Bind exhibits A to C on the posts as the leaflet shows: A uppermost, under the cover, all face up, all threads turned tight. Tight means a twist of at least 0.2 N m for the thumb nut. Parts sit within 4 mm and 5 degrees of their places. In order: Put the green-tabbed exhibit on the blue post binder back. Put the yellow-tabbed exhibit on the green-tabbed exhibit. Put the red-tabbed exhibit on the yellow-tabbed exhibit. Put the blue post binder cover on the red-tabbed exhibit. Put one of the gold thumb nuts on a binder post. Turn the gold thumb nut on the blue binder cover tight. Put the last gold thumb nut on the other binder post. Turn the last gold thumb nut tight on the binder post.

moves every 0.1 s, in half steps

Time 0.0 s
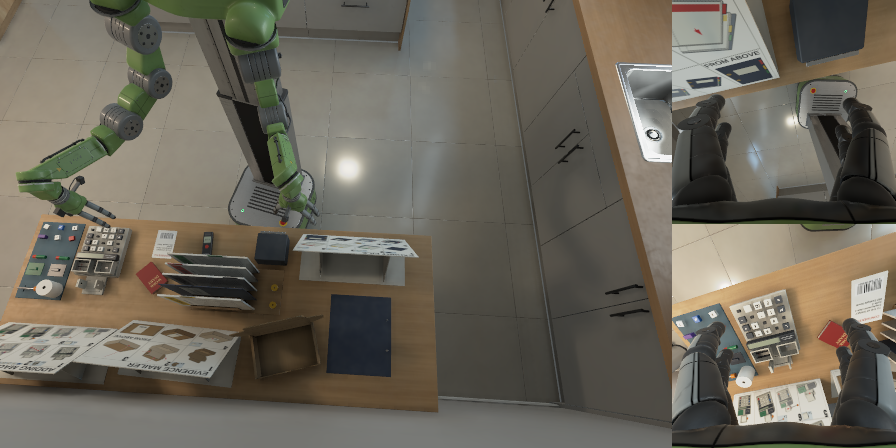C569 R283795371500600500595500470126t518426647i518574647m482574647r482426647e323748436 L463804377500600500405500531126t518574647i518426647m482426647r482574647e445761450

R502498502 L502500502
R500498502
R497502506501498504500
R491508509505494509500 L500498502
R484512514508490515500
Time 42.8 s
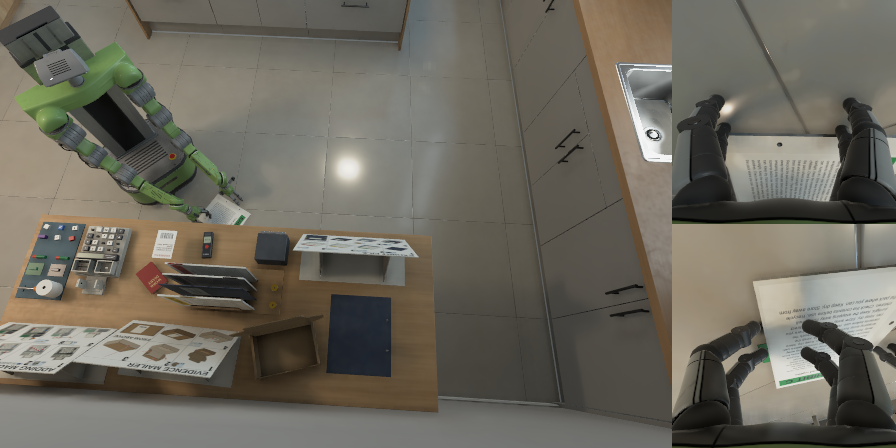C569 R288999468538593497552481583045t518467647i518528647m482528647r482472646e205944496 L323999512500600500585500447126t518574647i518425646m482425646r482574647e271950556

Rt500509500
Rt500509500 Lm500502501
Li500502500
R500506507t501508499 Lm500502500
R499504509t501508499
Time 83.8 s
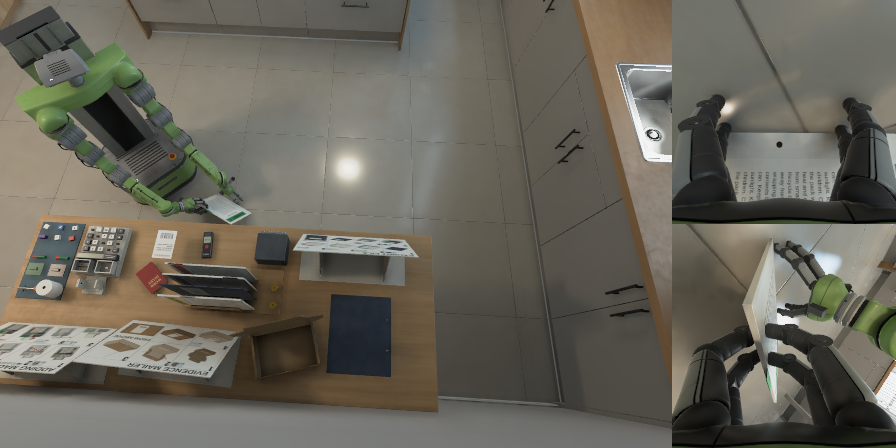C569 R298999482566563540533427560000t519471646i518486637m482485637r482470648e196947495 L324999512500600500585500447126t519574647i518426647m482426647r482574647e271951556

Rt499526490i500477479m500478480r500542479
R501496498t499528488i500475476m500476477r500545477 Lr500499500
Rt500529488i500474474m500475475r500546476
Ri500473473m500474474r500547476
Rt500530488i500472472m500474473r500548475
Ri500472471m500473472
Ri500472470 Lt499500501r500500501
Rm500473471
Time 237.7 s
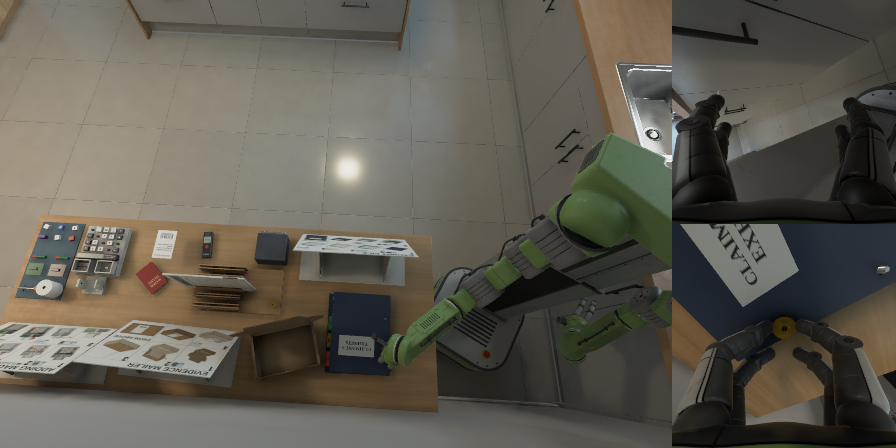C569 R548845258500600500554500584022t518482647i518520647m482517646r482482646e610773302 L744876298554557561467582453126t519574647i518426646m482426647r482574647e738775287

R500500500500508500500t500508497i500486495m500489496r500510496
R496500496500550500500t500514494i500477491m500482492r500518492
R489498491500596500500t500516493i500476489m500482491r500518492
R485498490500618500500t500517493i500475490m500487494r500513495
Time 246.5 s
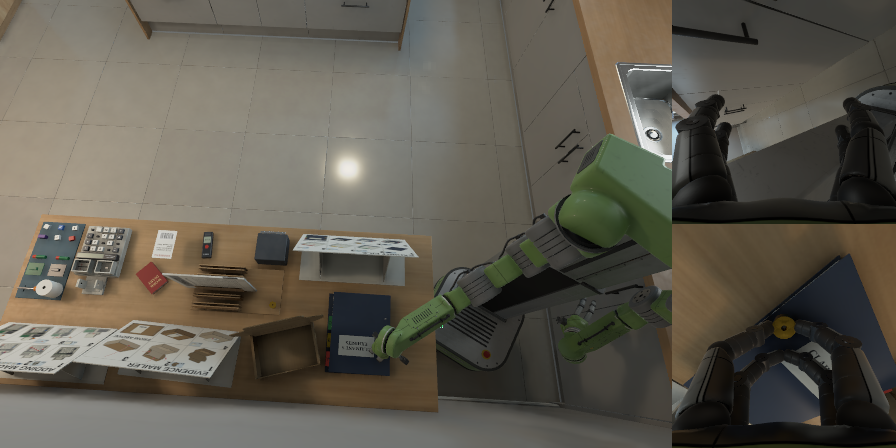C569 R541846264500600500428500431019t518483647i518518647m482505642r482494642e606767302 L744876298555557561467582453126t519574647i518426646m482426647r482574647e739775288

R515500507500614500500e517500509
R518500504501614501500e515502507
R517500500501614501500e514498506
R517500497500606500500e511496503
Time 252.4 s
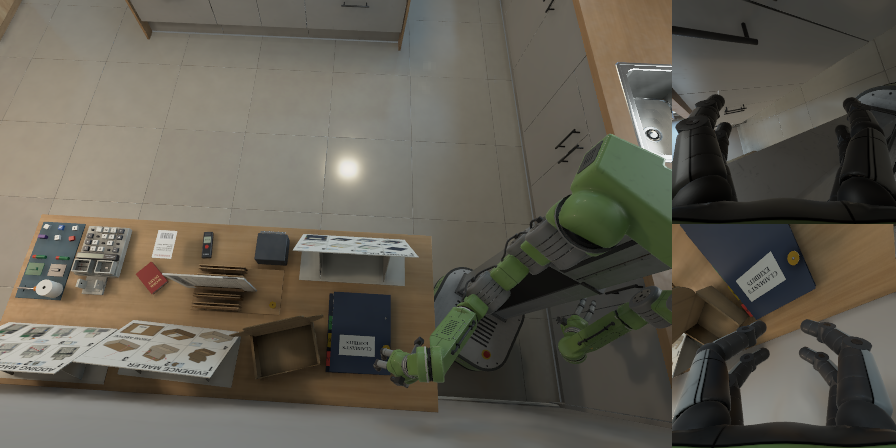C569 R539792245473596495585521452037t518473647i518526646m482526647r482474647e608761296 L744876298555557561467582453126t519574647i518426646m482426647r482574647e739775288

R507444485522406517500
R510444485525406517500
R510444485525406517500
R510446485527408519500
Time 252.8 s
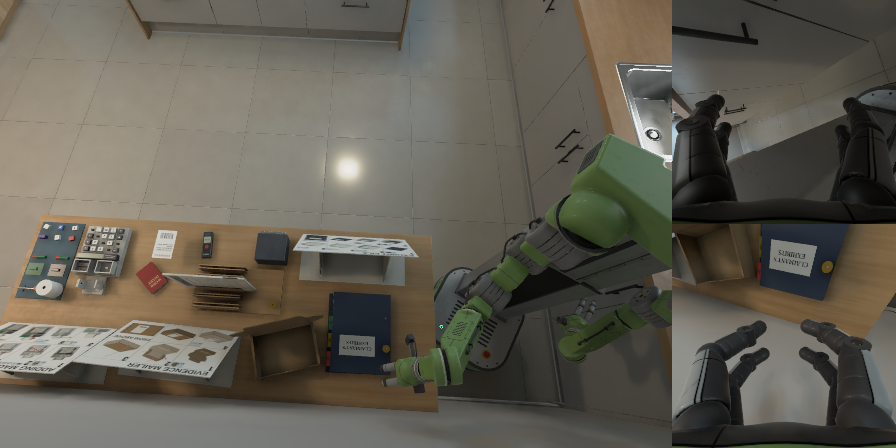C569 R541782241466594491593534512037t518473647i518526646m482526647r482474647e609761294 L744876298555557561467582453126t519574647i518426646m482426647r482574647e739775288

R510448485528408520500
R512448483528408520500
R512450483528412520500
R509458486524428519500
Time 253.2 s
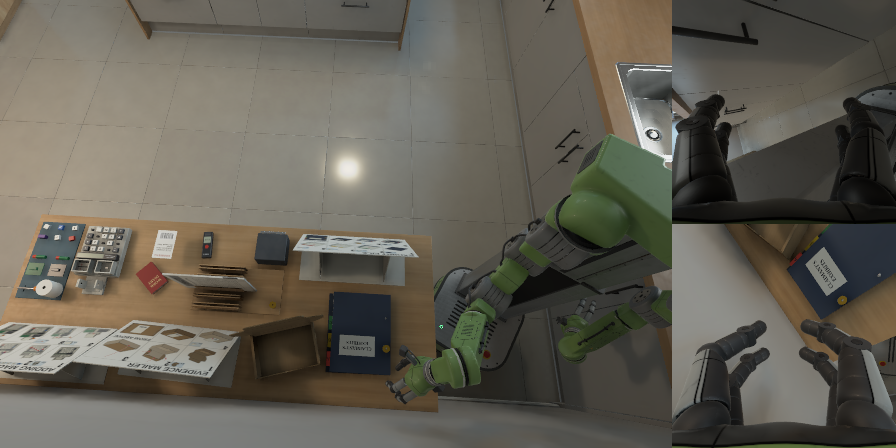C569 R543770237459590485553536577037t518473647i518526646m482526647r482474647e608761292 L744876298555557561467582453126t519574647i518426646m482426647r482574647e739775288

R507470490518448516500
R504484496508472509500
R503494500503490503500
hold
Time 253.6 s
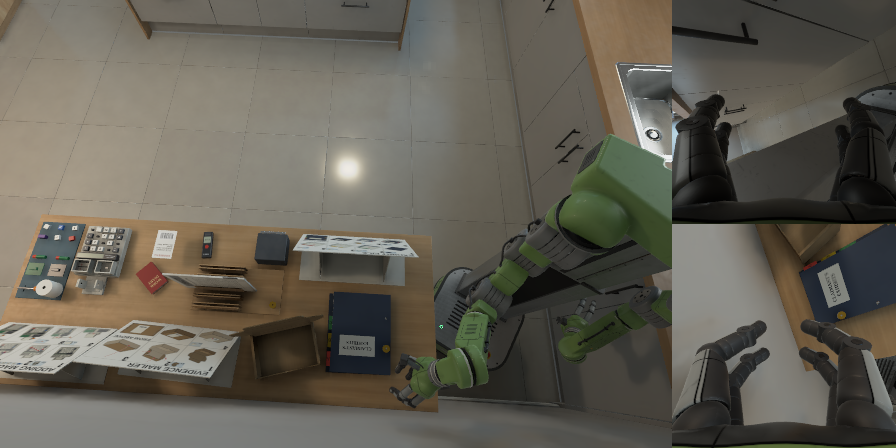C569 R543767236457589483536534587037t518473647i518526646m482526647r482474647e608761291 L744876298555557561467582453126t519574647i518426646m482426647r482574647e739775288

hold
hold
hold
R501500501
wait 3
B499500501
B495499503
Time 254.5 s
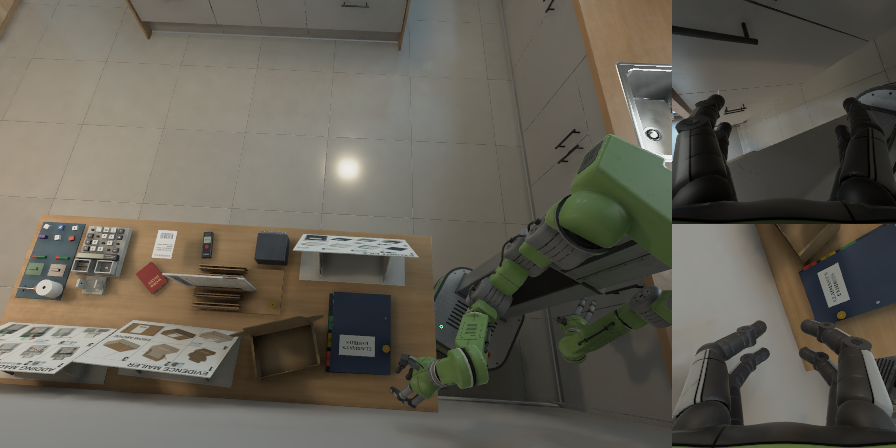C569 R544767236458589483536534587037t518473647i518526646m482526647r482474647e609761291 L744876298554557561467582453126t519574647i518426646m482426647r482574647e739775288

B490498506
R503498506 B485496509
B480495512
B475493515
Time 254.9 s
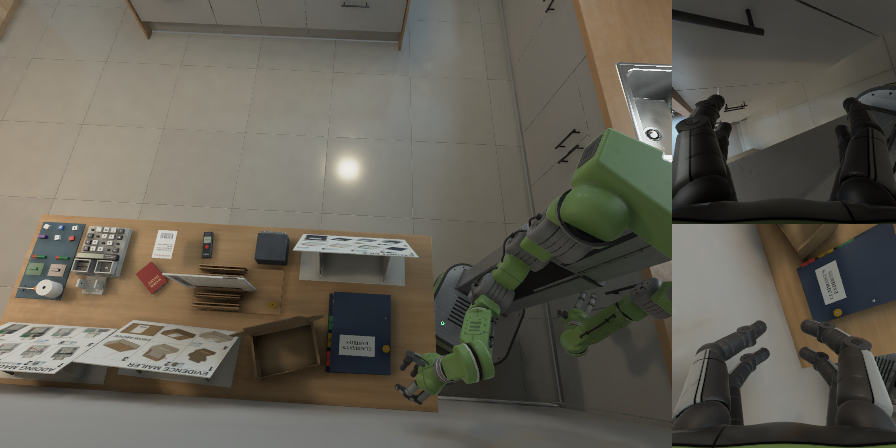C569 R547767238458589482534534588037t518473647i518526646m482526647r482474647e611761295 L746876305553557563468582452126t519574647i518426646m482426647r482574647e741775295

B470492518
B465491521
B461490524
B457489526
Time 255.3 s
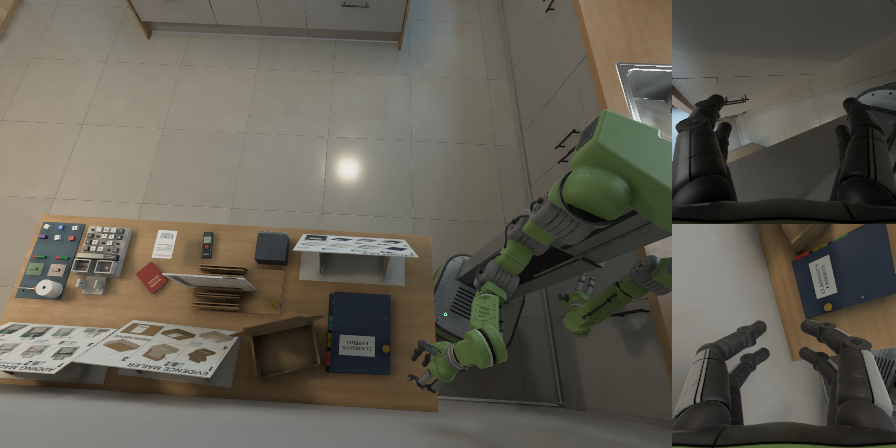C569 R556767244459589480529534590037t518473647i518526646m482526647r482474647e616761305 L750876323549557566471582450126t519574647i518426646m482426647r482574647e746775312

B452488529
B448486531
B445485534
B442484536
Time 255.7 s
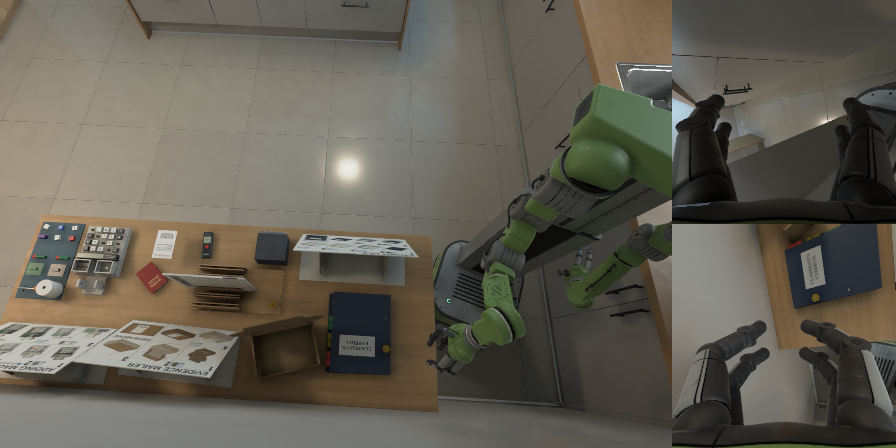C569 R570767256461589476520534592037t518473647i518526646m482526647r482474647e623761320 L756876354542557571476582448126t519574647i518426646m482426647r482574647e752775339

B439483538
B436482539
B433482540
B431481541
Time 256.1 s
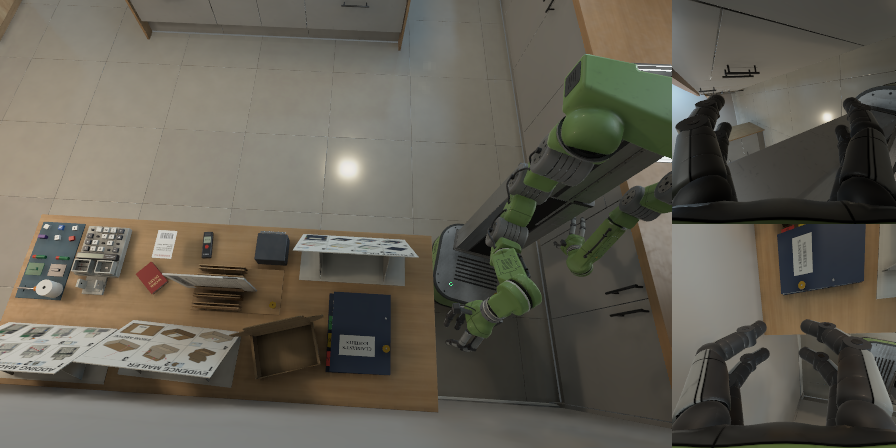C569 R583767268464589472510534594037t518473647i518526646m482526647r482474647e629761339 L757876384535557574482582446126t519574647i518426646m482426647r482574647e755775373

B430481543
B429480544
B428480544
B428480544
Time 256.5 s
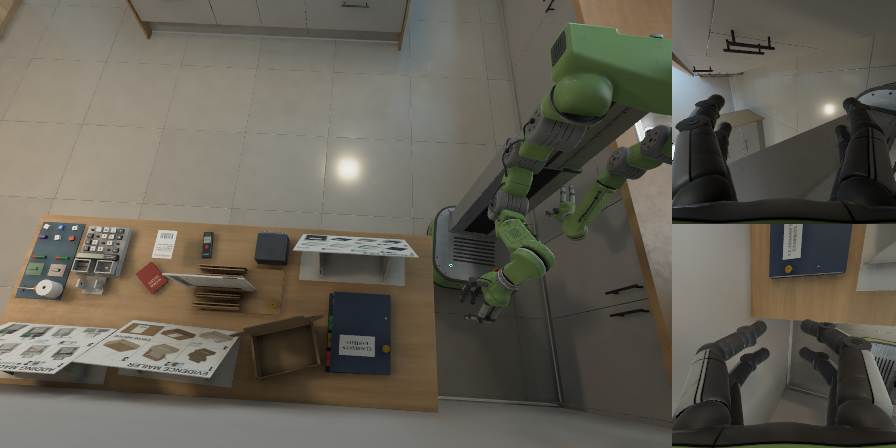C569 R599767288468589467497534594037t518473647i518526646m482526647r482474647e634761362 L755876428524557579490582444126t519574647i518426646m482426647r482574647e755775411

B427480544
B427479545
B428479544
B429480543
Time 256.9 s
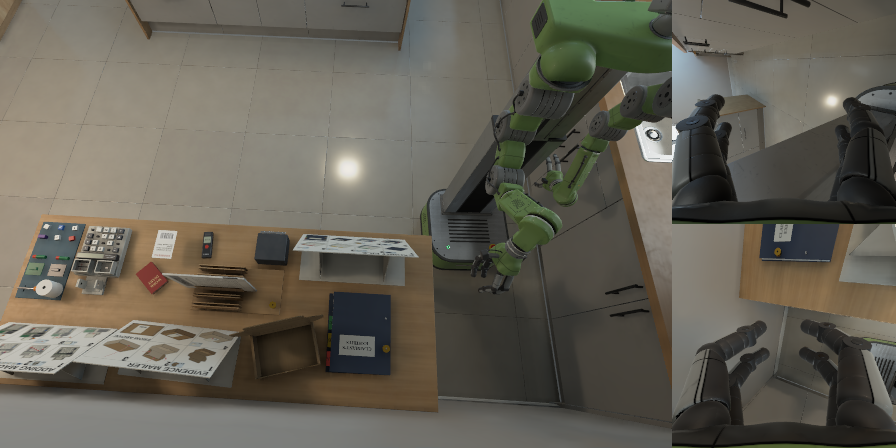C569 R610767308473589463485534593037t518473647i518526646m482526647r482474647e636761386 L747876467513557581497582443126t519574647i518426646m482426647r482574647e749775450

B430481543
B432481542
B434482540
B437483539
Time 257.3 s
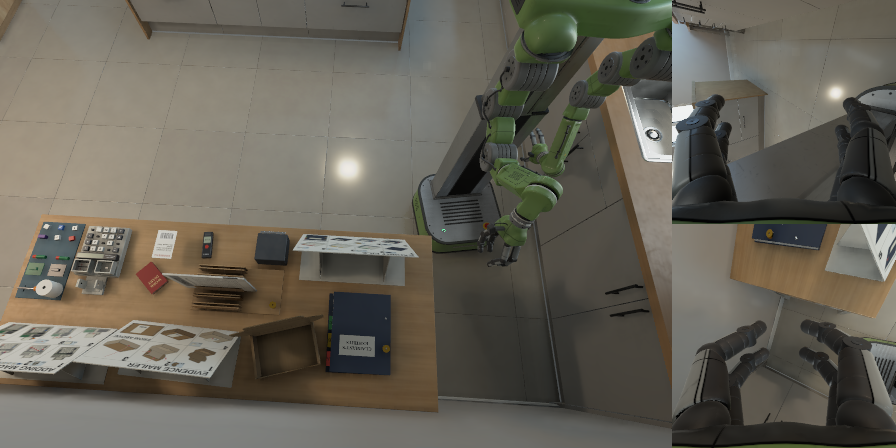C569 R619767328478589460474534590037t518473647i518526646m482526647r482474647e635761408 L735876502504557582504582443126t519574647i518426646m482426647r482574647e739775486

B439484537
B442484535
B445485533
B449486532
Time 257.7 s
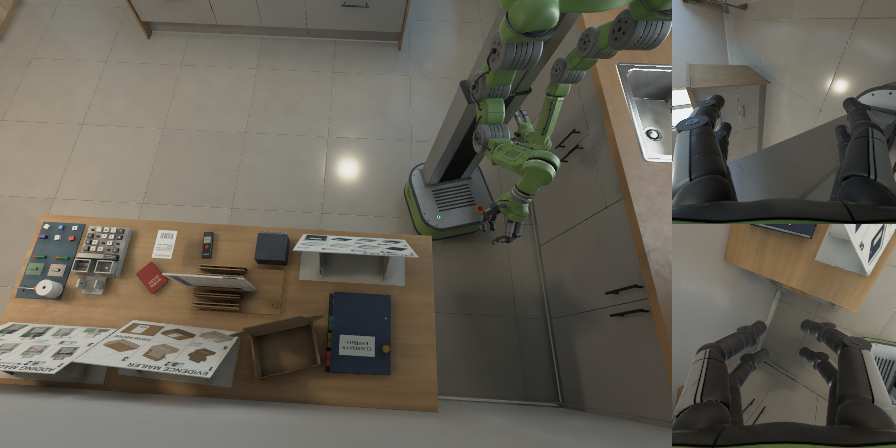C569 R624767345482589458464534587037t518473647i518526646m482526647r482474647e631761427 L722876530495557582510582443126t519574647i518426646m482426647r482574647e727775516

B453488529
B457489526
B461490523
B466491521
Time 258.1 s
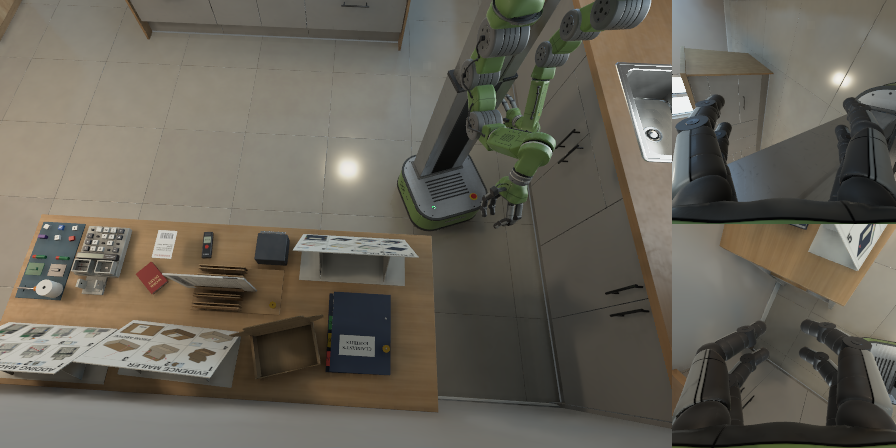C569 R626767356485589457459534584037t518473647i518526646m482526647r482474647e628761441 L712876548490557581514582444126t519574647i518426646m482426647r482574647e716775537

R500500498 B471492518
B476494515
B480495512
B485497509
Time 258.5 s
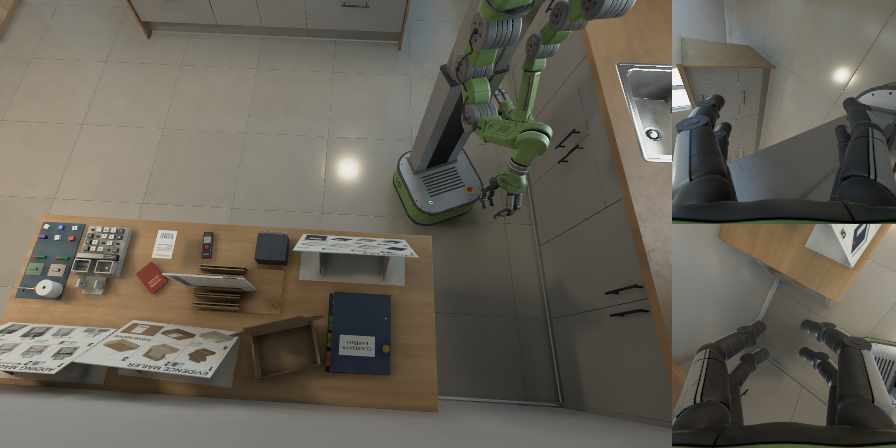C569 R627767365487589456455534582037t518473647i518526646m482526647r482474647e625761449 L703876560486557581516582445126t519574647i518426646m482426647r482574647e709775548

B491498506
B496499502
B500497500
B501494499
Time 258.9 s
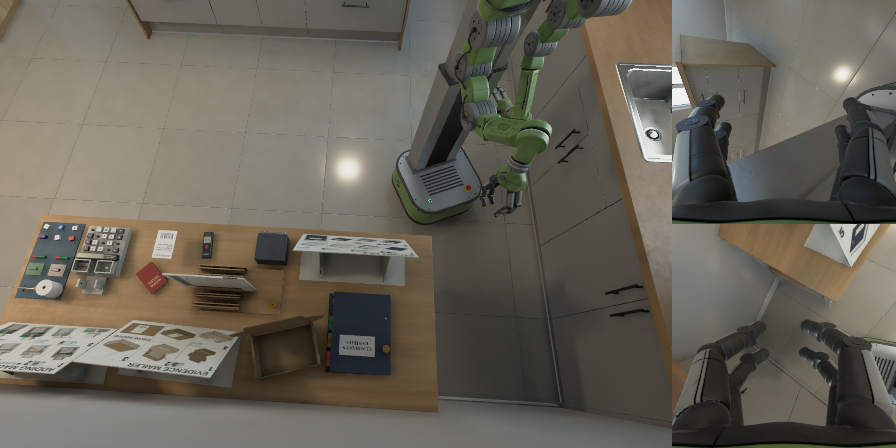C569 R627767366487589456454534582037t518473647i518526646m482526647r482474647e624761451 L702877561485557581517582445126t519574647i518426646m482426647r482574647e707775551

B503489499
B503483499
B504477498
B505473497
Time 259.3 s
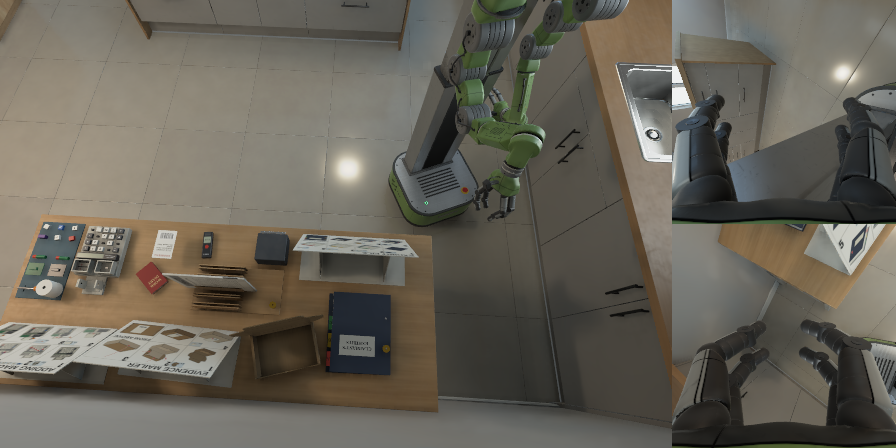C569 R622767362487589456454534582037t518473647i518526646m482526647r482474647e618761447 L697877558485557581516582445126t519574647i518426646m482426647r482574647e701775547

B507469497
B507464497
B508459497
B509455496
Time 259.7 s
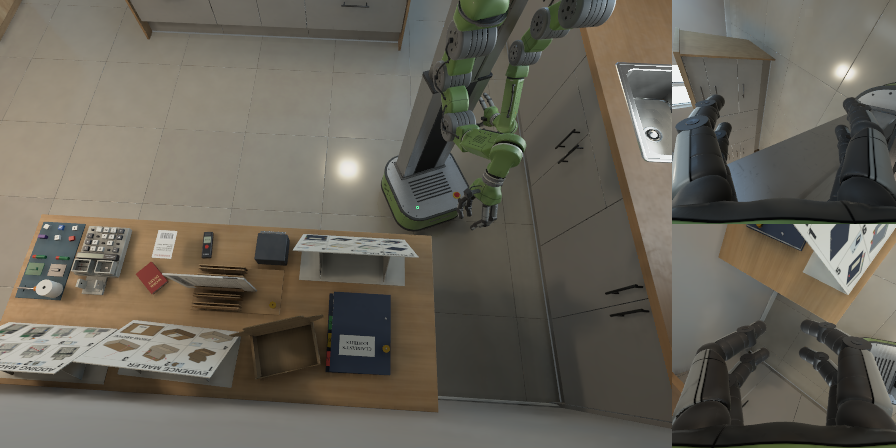C569 R605767354486589456455534583037t518473647i518526646m482526647r482474647e605761440 L682877549486557581516582445126t519574647i518426646m482426647r482574647e689775539

B510451496
B510448495
B510445495
B511442495
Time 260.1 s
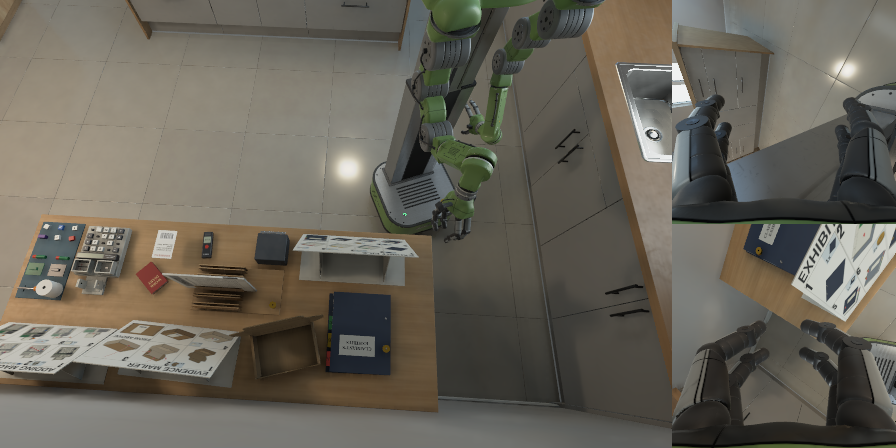C569 R583767343486589456456534583037t518473647i518526646m482526647r482474647e585761430 L663876537487557581515582445126t519574647i518426646m482426647r482574647e670775528

B512439495
B512436494
B513434494
B513432494
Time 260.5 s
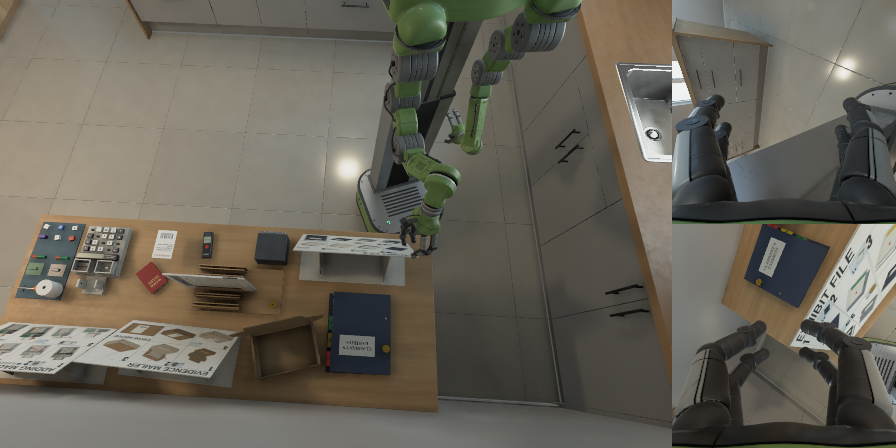C569 R556767331485589457458534584037t518473647i518526646m482526647r482474647e560761417 L640876523489557581514582444126t519574647i518426646m482426647r482574647e647775514

B513431494
B513431494
B514430494
B514430493
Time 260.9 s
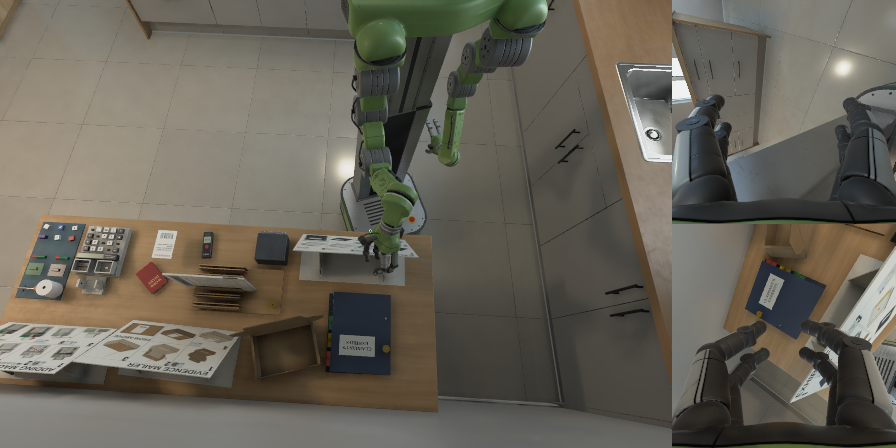C569 R527767318484589457459534585037t518473647i518526646m482526647r482474647e532761404 L614876508490557581513582444126t519574647i518426646m482426647r482574647e621775499

B513430493
B513431494
B513432494
B513434494
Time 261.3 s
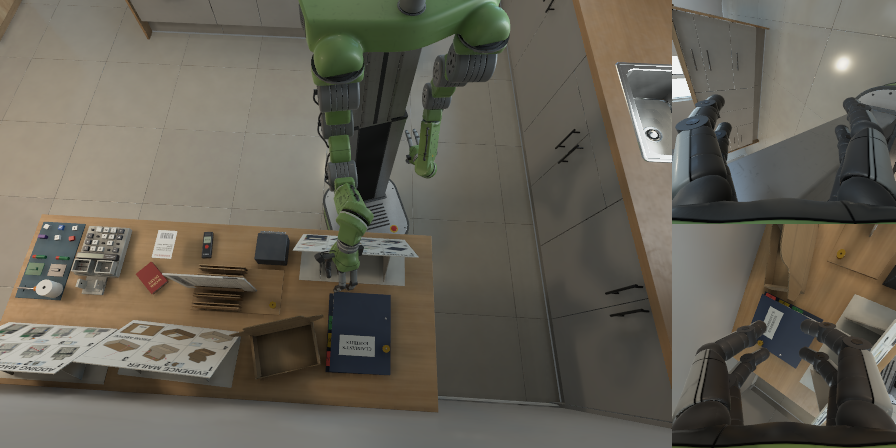C569 R497767305484589457461534586037t518473647i518526646m482526647r482474647e505761392 L588876494492557582512582444126t519574647i518426646m482426647r482574647e595775485

B512435494
B512437495
B512440495
B512443495
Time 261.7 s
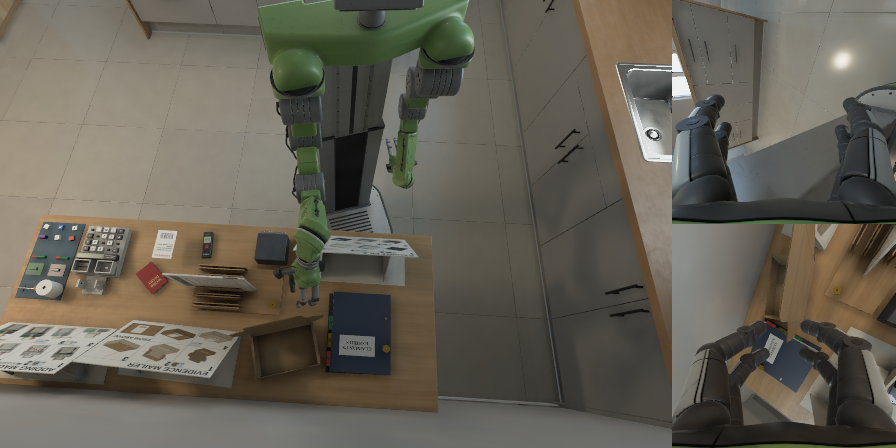C569 R471767294483589458462534586037t518473647i518526646m482526647r482474647e479761381 L565876482493557582511582444126t519574647i518426646m482426647r482574647e571775473

B511446495
B510449495
B509453496
B508457496
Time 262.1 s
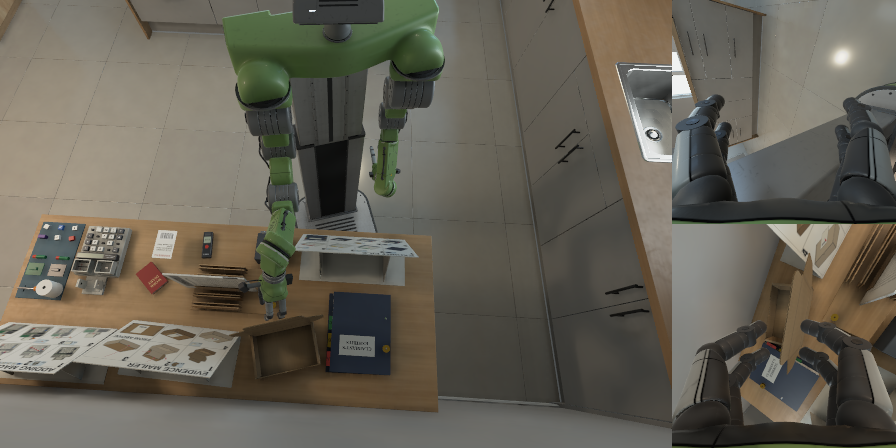C569 R450767286483589458463534587037t518473647i518526646m482526647r482474647e458761372 L546876472494557582511582444126t519574647i518426646m482426647r482574647e552775463

B507461497
B506465497
B506470497
B505476498
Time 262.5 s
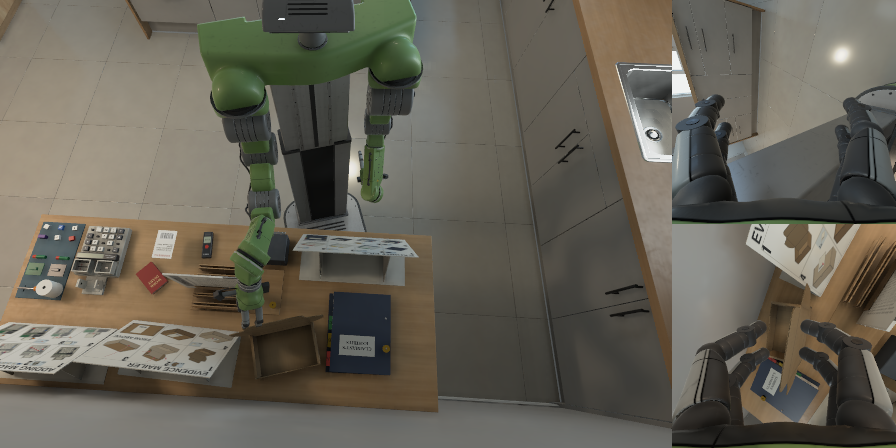C569 R435767281482589458464534587037t518473647i518526646m482526647r482474647e444761366 L533876466495557582510582444126t519574647i518426646m482426647r482574647e538775456

B504481498
B503485499
B502490499
hold
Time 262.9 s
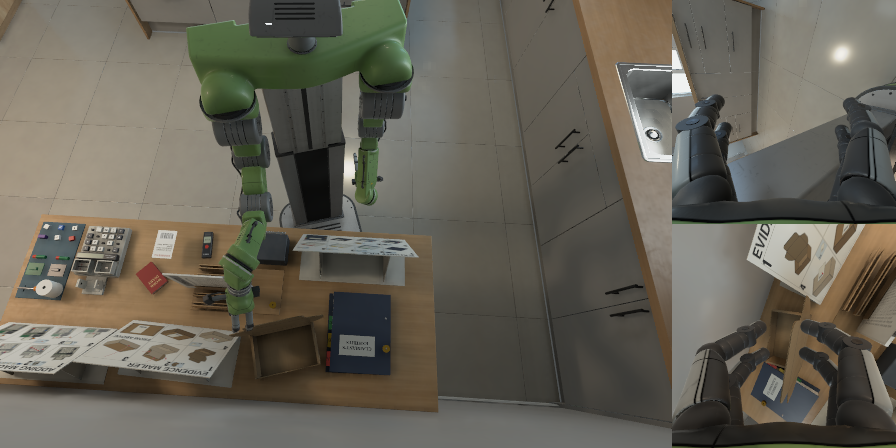C569 R430767278482589458464534587037t518473647i518526646m482526647r482474647e437761364 L528876464495557582510582444126t519574647i518426646m482426647r482574647e532775453

hold
hold
hold
hold
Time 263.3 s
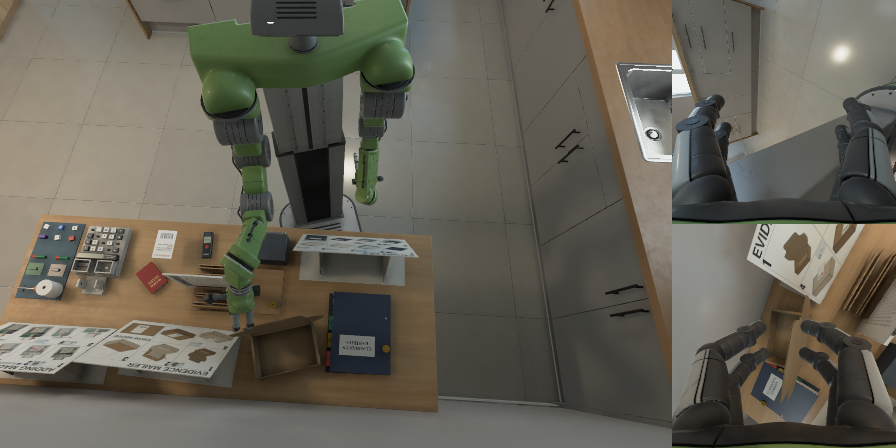C569 R430767279482589458464534587037t518473647i518526646m482526647r482474647e437761364 L528876464495557582510582443126t519574647i518426646m482426647r482574647e532775453

hold
hold
R506480498486506488500
R516454496470514474500
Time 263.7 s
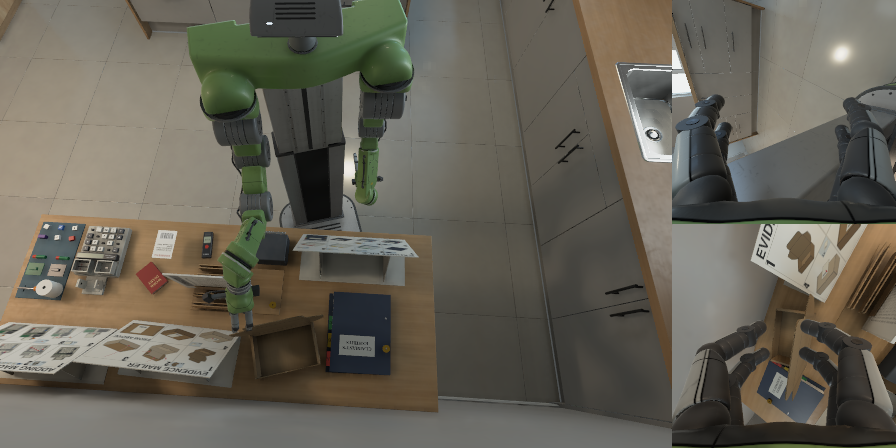C569 R431764278486587453469541586037t518473647i518526646m482526647r482474647e437761364 L528876464495557582510582444126t519574647i518426646m482426647r482574647e532775453

R524420496453522455500
R528394496443528445500
R520378498441532439500
R506384496449536441500
